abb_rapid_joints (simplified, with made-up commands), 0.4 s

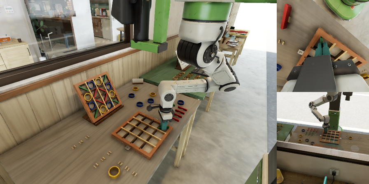R joints 115 61 -140 141 -146 89 -4, 437 -46 34, -1 -2 -100, -71 70 0, 6. Torso joints 526. Base. Camera 175 571 650, 51 -70 -51, -80 -60 2
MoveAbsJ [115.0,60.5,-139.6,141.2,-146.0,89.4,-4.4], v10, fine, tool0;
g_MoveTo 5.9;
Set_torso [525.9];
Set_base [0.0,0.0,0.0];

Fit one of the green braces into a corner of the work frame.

MoveAbsJ [115.7,61.4,-141.1,139.8,-146.6,85.6,-5.1], v30, fine, tool0;
g_MoveTo 0.2;
Set_base [0.1,0.0,0.0];
